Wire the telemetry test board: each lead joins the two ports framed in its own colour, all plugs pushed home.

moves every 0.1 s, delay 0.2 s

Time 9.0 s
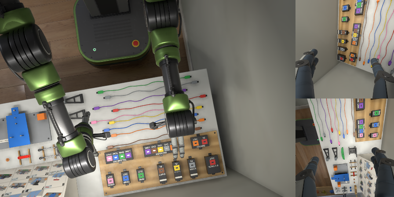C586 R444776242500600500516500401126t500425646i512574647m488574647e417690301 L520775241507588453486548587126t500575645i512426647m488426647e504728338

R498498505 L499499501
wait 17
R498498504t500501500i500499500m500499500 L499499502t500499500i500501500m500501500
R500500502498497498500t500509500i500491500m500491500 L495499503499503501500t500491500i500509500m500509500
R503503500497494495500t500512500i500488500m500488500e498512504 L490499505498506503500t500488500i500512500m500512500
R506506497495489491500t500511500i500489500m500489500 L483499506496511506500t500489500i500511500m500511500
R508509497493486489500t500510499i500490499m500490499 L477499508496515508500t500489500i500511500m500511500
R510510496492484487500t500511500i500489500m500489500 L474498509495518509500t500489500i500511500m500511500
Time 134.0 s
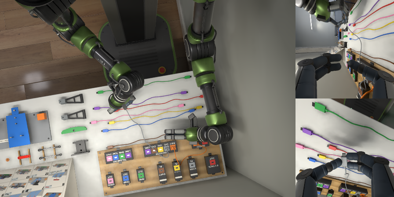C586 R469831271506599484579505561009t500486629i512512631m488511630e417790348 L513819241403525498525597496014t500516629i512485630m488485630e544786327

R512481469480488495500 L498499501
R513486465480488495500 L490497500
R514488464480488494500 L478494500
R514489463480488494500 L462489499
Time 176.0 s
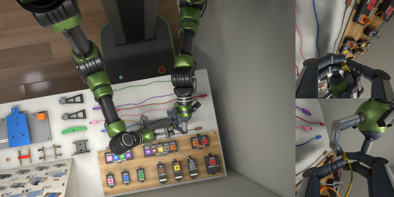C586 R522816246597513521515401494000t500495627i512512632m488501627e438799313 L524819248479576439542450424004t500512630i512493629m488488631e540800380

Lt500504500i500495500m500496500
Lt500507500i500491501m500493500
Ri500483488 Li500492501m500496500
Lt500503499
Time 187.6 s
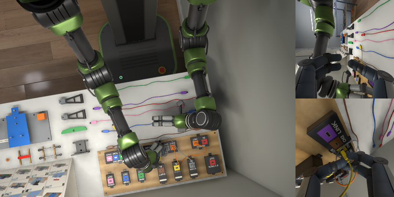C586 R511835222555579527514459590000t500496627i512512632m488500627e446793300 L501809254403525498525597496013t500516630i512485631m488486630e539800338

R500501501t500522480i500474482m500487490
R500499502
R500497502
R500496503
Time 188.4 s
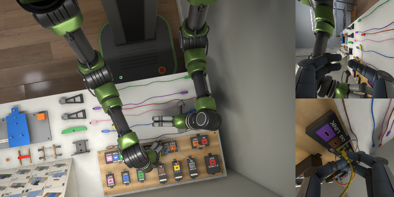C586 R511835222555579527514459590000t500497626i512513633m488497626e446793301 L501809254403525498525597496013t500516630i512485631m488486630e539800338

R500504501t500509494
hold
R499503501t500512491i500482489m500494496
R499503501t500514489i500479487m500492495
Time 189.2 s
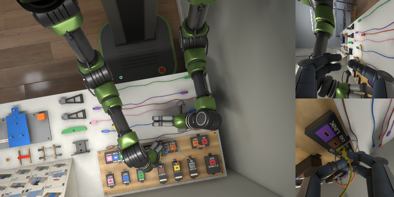C586 R512835223555579527514459590000t500497626i512513633m488499627e446793301 L501809254403525498525597496013t500516630i512485631m488486630e539800338

Ri500472480m500488491
Rt500520482
hold
hold
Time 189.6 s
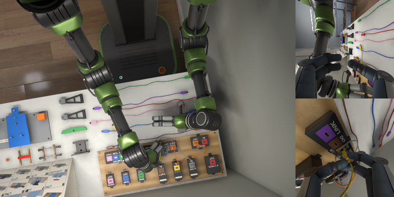C586 R512835222555579527514459590000t500498625i512513634m488497626e446793301 L501809254403525498525597496013t500516630i512485631m488486630e539800338

R500500501
R499498501
hold
R499497500t500519483i500473481m500490493
Rt500517486i500475483m500492494
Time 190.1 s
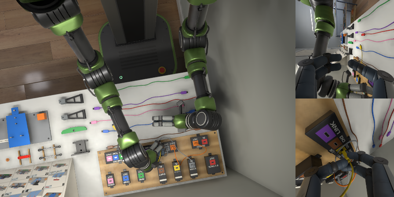C586 R511835222555579527514459590000t500498625i512513634m488497625e446793301 L501809254403525498525597496013t500516630i512485631m488486630e539800338

Rt500514490i500478486m500494497
R500501501t500511493i500481488m500497498
R500504501t500509495i500483490m500499499
R500505501m500498498
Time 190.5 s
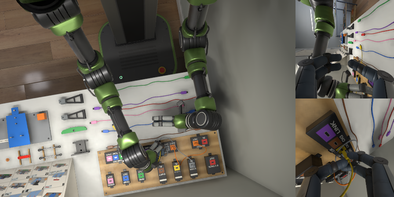C586 R511835222555579527514459590000t500498626i512513634m488497626e446793301 L501809254403525498525597496013t500516630i512485631m488486630e539800339

Rt500510493i500482489m500496497
Rt500513491i500480488m500493496
Rt500515488i500478485m500491494
Rt500517486i500476484m500490493
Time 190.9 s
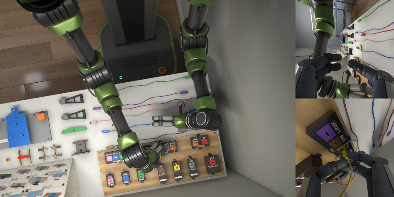C586 R512835222555579527514459590000t500497627i512513634m488499627e446793301 L501809254403525498525597496013t500516630i512485631m488486630e539800339

Rt500518484i500474482m500489492
R499502502t500520481i500472480m500488491
R499500502m500488491
R498498501
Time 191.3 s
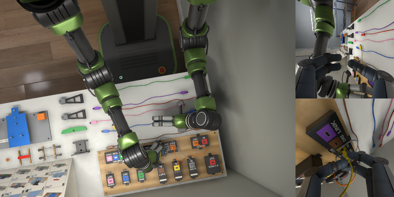C586 R512835222555579527514459590000t500498626i512514634m488498626e446793301 L501809254403525498525597496013t500516630i512485631m488486630e539800338

R498497501
R497496500t500519482m500489492
R498497501t500517486i500474483m500492494
Rt500514489i500477486m500494496
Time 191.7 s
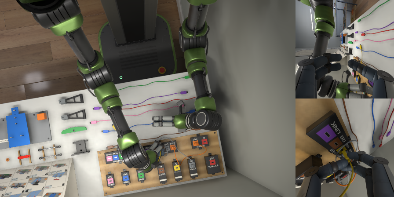C586 R511835222555579527514459590000t500498626i512514634m488497626e446793301 L501809254403525498525597496013t500516630i512485631m488486630e539800338

R499502501t500511492i500480488m500496498
R500503501t500509494i500482490m500498499
R500504501
Rt500510493i500482489m500496497
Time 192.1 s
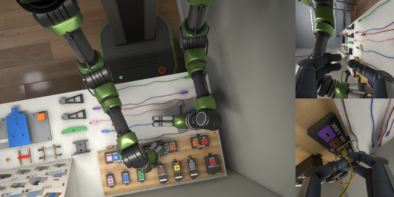C586 R511834222555579527514459590000t500498626i512513634m488498627e446793301 L501809254403525498525597496013t500516630i512485631m488486630e539800339

Rt500513490i500479487m500493495
R499502501t500515488i500477485m500491494
Rt500517486i500475484m500490493
Rt500519483i500473481m500489491
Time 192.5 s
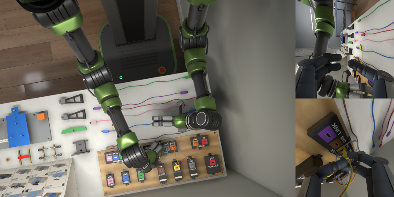C586 R511835222555579527514459590000t500498627i512513634m488499627e446793301 L501809254403525498525597496013t500516630i512485631m488486630e539800338

Rt500520480i500471479m500487490
Rt500520481
R500500501m500488491
R500498501
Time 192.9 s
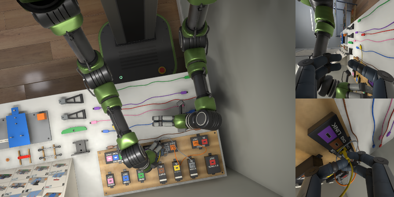C586 R511835222555579527514459590000t500498626i512514634m488497626e446793301 L501809254403525498525597496013t500516630i512485631m488486630e539800338

R500497501
R501497501t500519482i500472480m500490492
Rt500517486i500474483m500492495
R501499501t500514489i500477485m500494496
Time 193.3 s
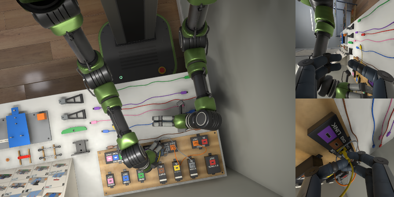C586 R511835222555579527514459590000t500498626i512514634m488496626e446793301 L501809254403525498525597496013t500516630i512485631m488486630e539800338

R500501500t500511492i500480488m500497498
R500504500t500509494i500482490m500498499
hold
R499503501t500510493i500481489m500496498
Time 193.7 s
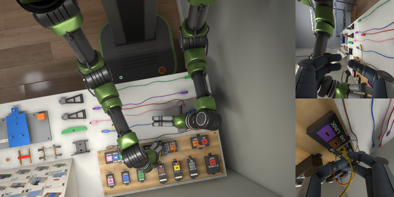C586 R511835222555579527514459590000t500498626i512513634m488497627e446793301 L501809254403525498525597496013t500516630i512485631m488486630e539800339

Rt500513490i500479487m500494495
Rt500515488i500477485m500492494
Rt500517485i500475483m500490492
Rt500518483i500473481m500489492
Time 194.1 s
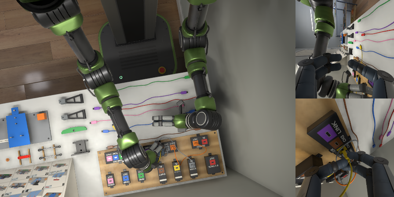C586 R511835222555579527514459590000t500498627i512514634m488498627e446793300 L501809254403525498525597496013t500516630i512485631m488486630e539800338

R499502501t500520481i500471480m500487491
R499500501m500488491
R500498501499499501500
R500497500497499503500i500471479
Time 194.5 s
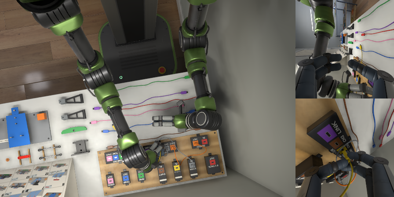C586 R511835222555579527514459590000t500498626i512514634m488497626e446793300 L501809254403525498525597496013t500516630i512485631m488486630e539800338

R501497500495498505500t500519482i500471480m500489492
R501497500495498505500t500517485i500474482m500492494
R501499500495498504500t500514489i500476485m500494496
R500500500t500511492i500479487m500497498
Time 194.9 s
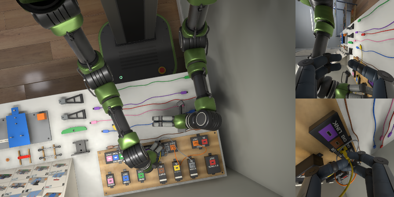C586 R511835222552581526514462591000t500499626i512514634m488496626e447793301 L501809254403525498525597496013t500516630i512485631m488486630e539800338

R499503500t500509495i500482489m500498499
R499503500500500501500
R499504501t500510494i500481489
Rt500512491i500479487m500494496
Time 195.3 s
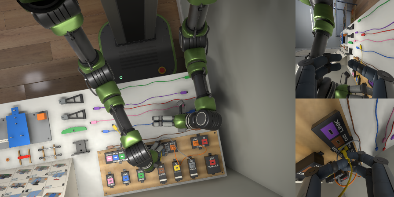C586 R511835221549584523514466593000t500498626i512514634m488498627e447793301 L501809254403525498525597496013t500516630i512485631m488486630e539800338

Rt500515488i500477485m500492494
Rt500517486i500475483m500490493
Rt500518483i500473481m500489491
Rt500520481i500471479m500487490
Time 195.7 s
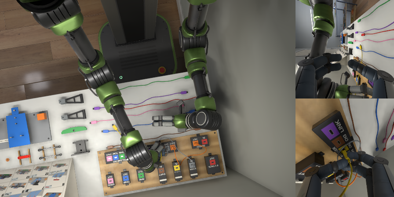C586 R511835221548584523514466593000t500498626i512514634m488498627e447793301 L501809254403525498525597496013t500516630i512485631m488486630e539800338

Rm500488491
hold
R500501501
R500499502
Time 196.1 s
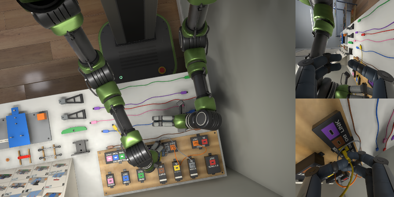C586 R511835221548584523514466593000t500499626i512514634m488496626e447793301 L501809254403525498525597496013t500516630i512485631m488486630e539800338

R500498502
R500498503
Rt500518484i500472481m500491493
Rt500515487i500475483m500493495
R499501502t500512490i500478486m500496497
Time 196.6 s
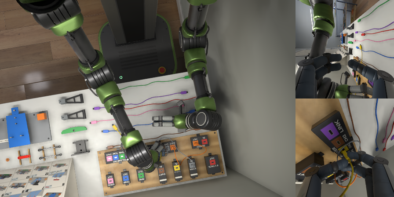C586 R512835221548584523514466593000t500499626i512514634m488496625e447793301 L501809254403525498525597496013t500516630i512485631m488486630e539800338

R499503501t500510494i500481489m500498499
R499504501t500509494m500498499
Rm500497498
Rt500512491i500479487m500494496
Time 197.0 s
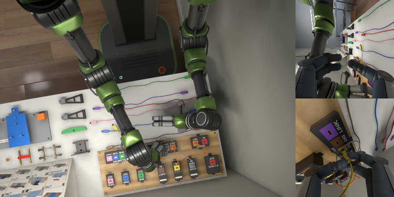C586 R511835222548584523514466593000t500498626i512514634m488498626e447793301 L501809254403525498525597496013t500516630i512485631m488486630e539800339

Rt500515489i500477485m500492495
Rt500517486i500475483m500490493
Rt500518484i500473481m500489492
R500502501t500520481i500471479m500488491
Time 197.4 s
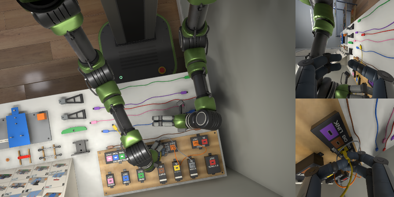C586 R511835222549584523514466593000t500498626i512514634m488498626e447793301 L501809254403525498525597496013t500516630i512485631m488486630e539800338

R500500501
R499498501
R498498501
R498499501t500519482i500471480
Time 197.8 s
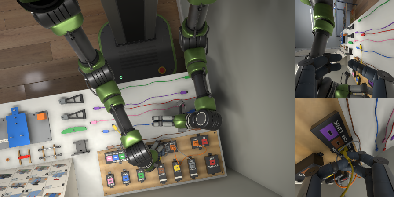C586 R511835222548584523514466593000t500499626i512514634m488496626e447793301 L501809254403525498525597496013t500516630i512485631m488486630e539800338

R498501501t500517486i500473482m500492494
R499502501t500514489i500476485m500494496
R499503501t500511492i500479487m500497498
Rt500509494i500480489m500498499
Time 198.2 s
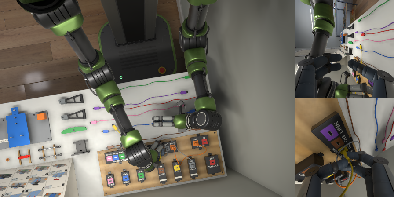C586 R511835222548584523514466593000t500499626i512514634m488496626e447793302 L501809254403525498525597496013t500516630i512485631m488486630e539800338

Rt500512492i500478487m500495497
Rt500514489i500476485m500492495
Rt500516486i500474483m500490493
Rt500518484i500472481m500489492
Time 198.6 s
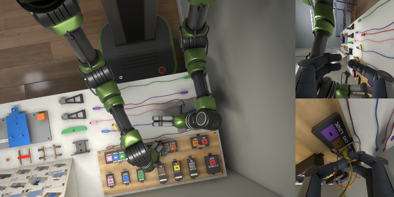C586 R511835222548584523514466593000t500498626i512514634m488498627e447793302 L501809254403525498525597496013t500516630i512485631m488486630e539800338

Rt500520481i500471479m500488491
Rm500488491
R500503501500499500500
R500505501500498500500
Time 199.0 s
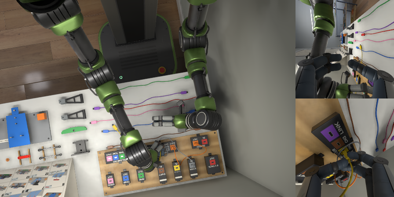C586 R511836222548584523514466593000t500499626i512514634m488496626e447793302 L501809254403525498525597496013t500516630i512485631m488486630e539800338

R501509501500496500500
R501513501500495500500
R501514501500495500500
R500513502
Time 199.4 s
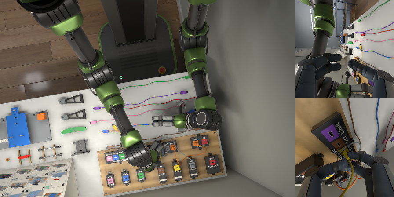C586 R511836222548584524513466593000t500499625i512514634m488496626e447793301 L501809254403525498525597496013t500516630i512485631m488486630e539800338

R500513503t500518484
R500512503
hold
Rt500516487
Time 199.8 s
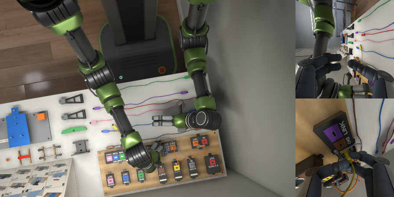C586 R512838221547584526508466594000t500501623i512516634m488494624e448792300 L501809254403525498525597496013t500516630i512485631m488486630e539800338

hold
hold
R499510504 L508507502
R498510504 L516516503
R497510504 L524525505
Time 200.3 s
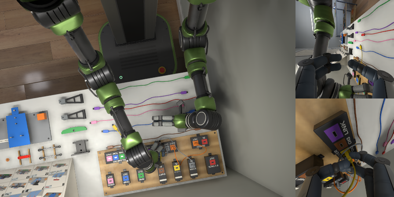C586 R512838221547584526508466594000t500502622i512517634m488494624e448792300 L501809254403525498525597496013t500516630i512485631m488486630e539800338

R496509503500501500500t500515488i500470481m500492494 L527528505
R496507503t500509494i500474484m500498498 L521522504
R497505503500502500500t500495503i500486492m500510504 L512513502
R497504503500502500500t500484507i500496496m500519506
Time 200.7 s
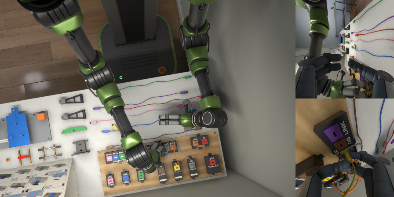C586 R512838221547584526509466594000t500502622i512517634m488494624e448792300 L509817256403525498525597496013t500516630i512485631m488486630e540801340

R498503502t500482507i500497496m500518505
Rt500486506m500517506
R498501501i500496497m500515506
R498499503i500495496m500511505
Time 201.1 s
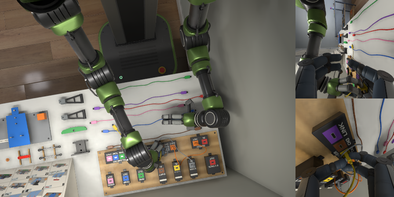C586 R511838221548584525511466593003t500490627i512518633m488503626e447793301 L511819256403525498525597496013t500516630i512485631m488486630e541801341

R497497503i500494496m500510505
R495491505i500494496m500508503
R494484505i500495498m500504502
R491474507m500498500
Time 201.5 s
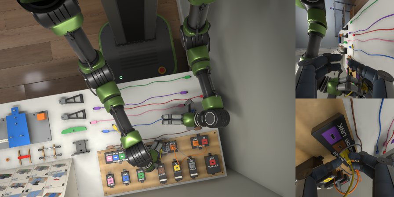C586 R511838222548584525511466593013t500485629i512516630m488515631e447793301 L511819256403525498525597496013t500516630i512485631m488486630e541801341

R488466508500501500500t500495500i500505501m500501499
R482461511500503502500i500507502m500500498
R476461513500506505500
R469467516500511508500t500497500
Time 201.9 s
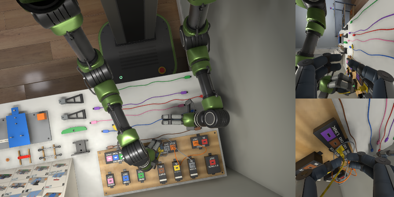C586 R508829224548584524512466593015t500483630i512513629m488517632e446794303 L510819256403525498525597496013t500516630i512485631m488486630e541801341

R463476519500515511500
R459489522500518513500t500499500
R458499523500519514500t500501500
R458508523500519514500
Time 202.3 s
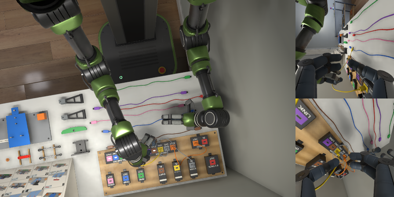C586 R497819229543589518527469591022t500479630i512518630m488518630e444796306 L510819256403525498525597496013t500516630i512485631m488486630e541801341

R457512523500519514500
R457513523499519514500
R457513523499519515500
R458514523499519515500
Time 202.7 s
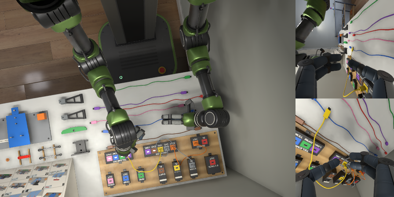C586 R482821236531595509551475582021t500480629i512518630m488518630e440799315 L510819256403525498525597496013t500516630i512485631m488486630e541801341

R459515522500519514500
R463521520500519514500
R468527517500519514500
R475532514500518513500
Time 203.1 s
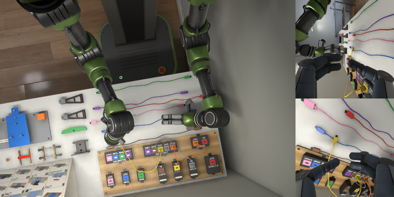C586 R468826243516599503571486569021t500481629i512518630m488518630e435801324 L510819256403525498525597496013t500516630i512485631m488486630e541801341

R481532510499516512500
R488522506499510508500
R494511504
R498503502
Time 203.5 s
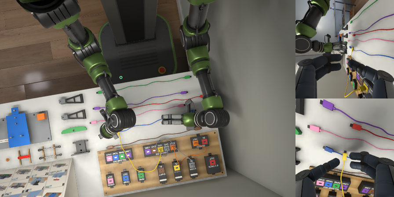C586 R459837247502600500585498552021t500481629i512518630m488518630e433802329 L510819256403525498525597496013t500516630i512485631m488486630e541801341

hold
hold
hold
R498499502501496500500t500491500i500509500m500509500
R497498504501492500500t500483505i500517505m500517505
